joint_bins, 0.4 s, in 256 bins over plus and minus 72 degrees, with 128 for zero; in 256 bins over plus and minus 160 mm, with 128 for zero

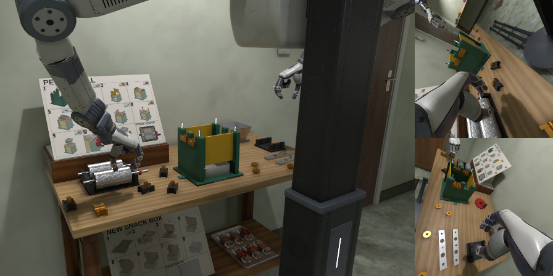R joints 16 87 -48 106 115 -34 -60, 406 -389 1048, 1 0 -100, 58 82 1, 39, tips 15 20 124, 23 73 125, 6 73 125, -10 41 66, -22 39 59. L joints 36 70 -90 92 136 -22 -127, 376 327 885, 31 -1 -95, 2 100 0, 43, tips 15 -18 125, 24 -76 125, 6 -76 125, -10 -40 66, -21 -39 60. Torso joints 928. Base. Camera -586 644 1261, 81 -52 -28, -54 -84 1

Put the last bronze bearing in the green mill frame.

128 128 128 128 128 128 128 102 128 128 128 128 128 128 128 128 128 128 128 128 128 128 128 84 128 168 108 144 110 94 114 128 128 128 128 128 128 128 128 128 128 128 128 128 128 128 129 128 128 128
